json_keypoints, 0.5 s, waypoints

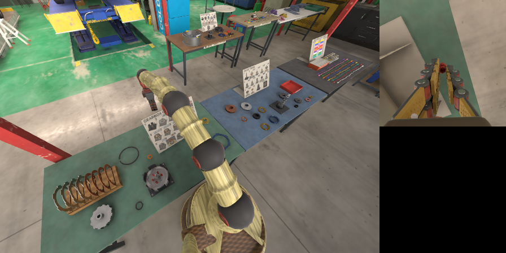R 808 252 203, 1 0 -100, 100 0 1, 11. Base. Camera 53 176 927, 56 -16 -81, -27 -96 0
{"arm": {"points": [807.0, 252.8, 323.4, 792.8, 252.4, 203.3, 823.3, 252.3, 203.6]}, "base": [0.0, 0.0, 0.000]}

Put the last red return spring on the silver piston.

{"arm": {"points": [730.1, 259.2, 437.4, 720.3, 258.8, 317.3, 740.3, 258.7, 317.4]}}
